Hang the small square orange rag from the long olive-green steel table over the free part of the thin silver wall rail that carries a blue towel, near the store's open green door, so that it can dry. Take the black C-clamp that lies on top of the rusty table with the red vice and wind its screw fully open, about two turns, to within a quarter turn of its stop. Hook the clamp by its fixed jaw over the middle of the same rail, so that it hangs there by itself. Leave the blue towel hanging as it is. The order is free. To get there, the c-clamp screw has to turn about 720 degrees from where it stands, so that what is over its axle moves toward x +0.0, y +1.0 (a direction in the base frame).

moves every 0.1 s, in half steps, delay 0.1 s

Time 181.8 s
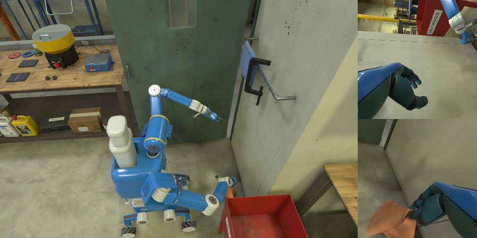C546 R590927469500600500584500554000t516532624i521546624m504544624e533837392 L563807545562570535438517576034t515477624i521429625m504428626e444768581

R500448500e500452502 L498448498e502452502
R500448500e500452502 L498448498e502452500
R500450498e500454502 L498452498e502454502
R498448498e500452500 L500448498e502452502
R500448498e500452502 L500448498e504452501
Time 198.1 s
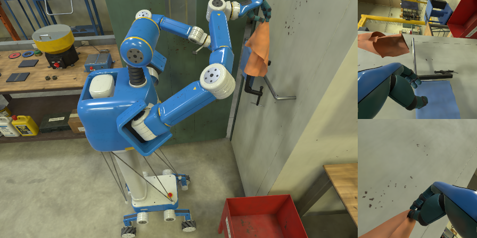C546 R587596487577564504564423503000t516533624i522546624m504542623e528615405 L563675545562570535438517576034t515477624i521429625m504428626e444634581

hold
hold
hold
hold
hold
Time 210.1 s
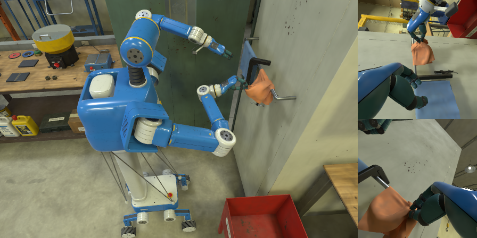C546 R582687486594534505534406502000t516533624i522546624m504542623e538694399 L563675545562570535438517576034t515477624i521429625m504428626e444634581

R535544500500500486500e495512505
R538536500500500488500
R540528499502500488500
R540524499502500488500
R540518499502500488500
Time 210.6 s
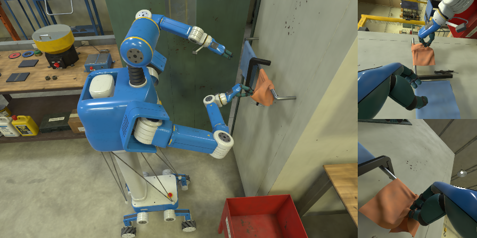C546 R591696486597525505525403501000t516533624i522546624m504542623e537697400 L563675545562570535438517576034t515477624i521429625m504428626e444634581

R534514498500498490500
R526508498501498492500
R514504498
R504498497500500498500
hold
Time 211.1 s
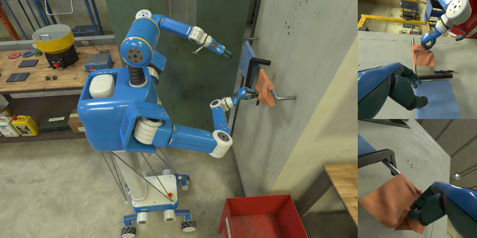C546 R599700487598517506517401501000t516533624i522546624m504542623e536698402 L563675545562570535438517576034t515477624i521429625m504428626e444634581

R497496496
hold
hold
hold
hold
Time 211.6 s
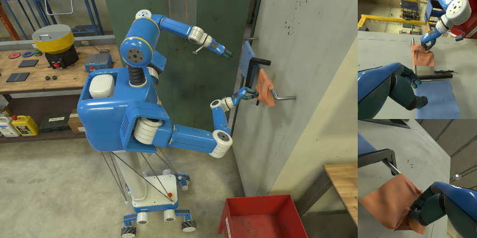C546 R599700487598517505517401501000t516533624i522546624m504542623e536698402 L563675545562570535438517576034t515477624i521429625m504428626e444634581

hold
hold
hold
hold
hold
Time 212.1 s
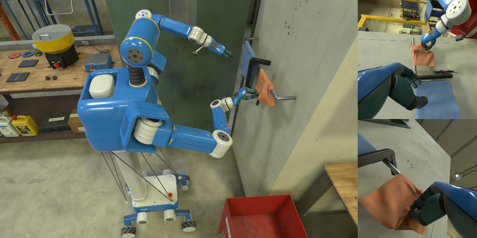C546 R599700487598517505517401501000t516533624i522546624m504542623e536698402 L563675545562570535438517576034t515477624i521429625m504428626e444634581

hold
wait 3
Rt503529488i497482490m501496497
Rt501514495i499499498m500509501
Rt500494501i500520503m499525503
Rt499484501i500526501m500526502
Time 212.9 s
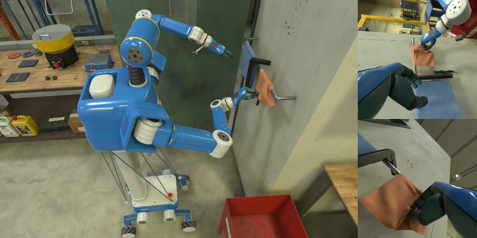C546 R599700487598517505517401501001t516536623i521552625m503552624e536698402 L563675545562570535438517576034t515477624i521429625m504428626e444634581

Ri500524500m501517500
Ri500512499m501512500
Rt500497500
hold
hold
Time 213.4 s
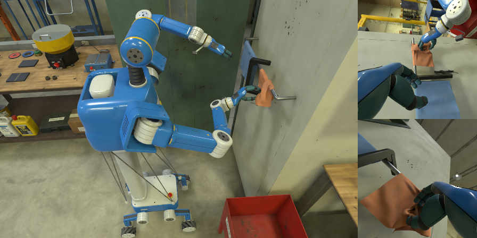C546 R599700487598517505517401501040t515519624i521575625m504574625e536698402 L563675545562570535438517576034t515477624i521429625m504428626e444634581

hold
hold
hold
hold
hold
R487500496
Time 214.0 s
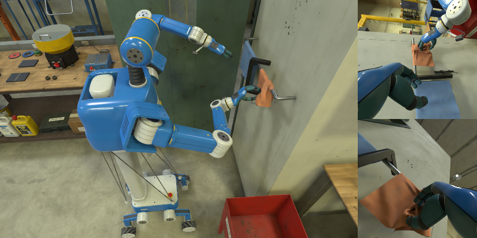C546 R599700487598517505517401501040t515519624i521575625m504574625e536698402 L563675545562570535438517576034t515477624i521429625m504428626e444634581

R477502496e498504502
R464506494e498504500
R456508493500502502500e496508499
R446510491501502504500e495512495
R438510490501502506500
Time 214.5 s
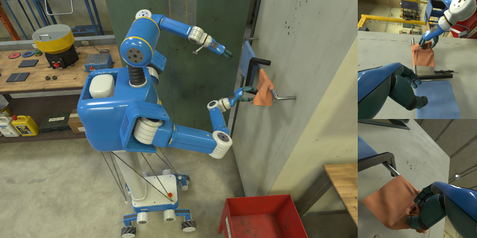C546 R592701486598518505518402501040t515519624i521575625m504575625e536699401 L563675545562570535438517576034t515477624i521429625m504428626e444634581

R423506487500500510500
R412504484498500514500e483532483
R406502481499500518500e470552481
R410500481501500518500e459568485
R424502484500500514500e456568489
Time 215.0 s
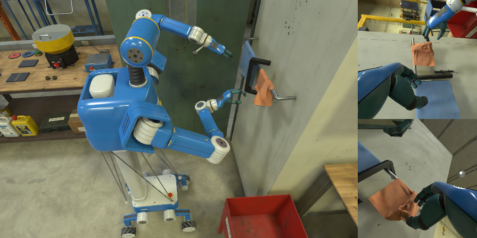C546 R576703484596526505526404502040t515519624i521575625m504575625e533705397 L563675545562570535438517576034t515477624i521429625m504428626e444634581

R443500487500500510500e461556496
R468498493e476534500
hold
hold
hold
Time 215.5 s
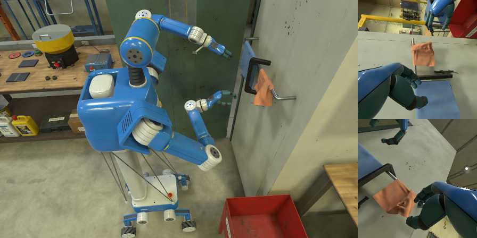C546 R564704482594534505534406502040t515519624i521575625m504575625e525716396 L563675545562570535438517576034t515477624i521429625m504428626e444634581

R497498496
hold
hold
hold
hold
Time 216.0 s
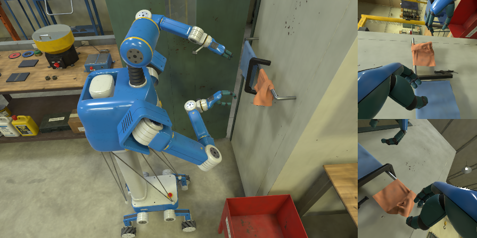C546 R564704481594534505534406502040t515519624i521575625m504575625e525716396 L563675545562570535438517576034t515477624i521429625m504428626e444634581

hold
hold
hold
hold
hold
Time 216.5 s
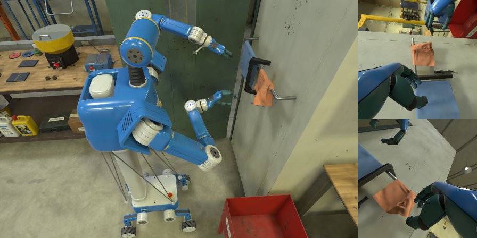C546 R564704481594534505534406502040t515519624i521575625m504575625e525716396 L563675545562570535438517576034t515477624i521429625m504428626e444634581

hold
hold
hold
hold
hold
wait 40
done
